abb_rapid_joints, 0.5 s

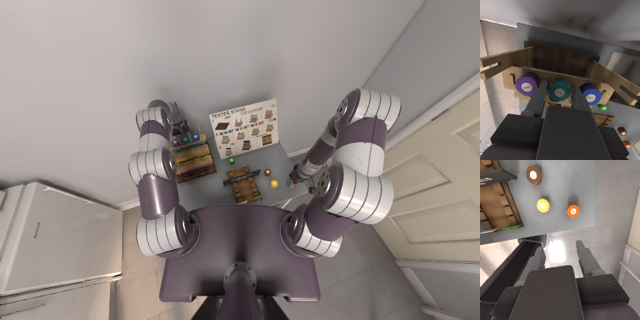R joints 19 17 44 115 3 3 -41, 304 -270 191, 0 0 -100, 34 -94 0, 62. L joints 14 67 12 51 0 50 6, 583 321 171, 0 0 -100, 34 -94 0, 49. Torso joints 861. Base. Head 0 60. Camera 10 0 921, 50 0 -87, 0 -100 0
T_ROB_R: MoveAbsJ [18.7,17.0,44.1,115.4,2.6,3.2,-41.2], vmax, fine, tool0;
T_ROB_R: g_MoveTo 62.5;
T_ROB_L: MoveAbsJ [14.3,66.8,12.1,51.2,0.3,49.8,5.7], vmax, fine, tool0;
T_ROB_L: g_MoveTo 49.0;
Set_torso [861.5];
Set_base [0.0,0.0,0.0];
Set_head [0.0,60.0];

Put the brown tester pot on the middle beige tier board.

T_ROB_R: MoveAbsJ [18.8,17.1,44.0,115.4,2.5,3.2,-41.2], vmax, fine, tool0;
T_ROB_L: MoveAbsJ [11.7,60.1,14.0,56.8,0.2,49.4,9.8], vmax, fine, tool0;
Set_base [0.1,0.0,0.0];
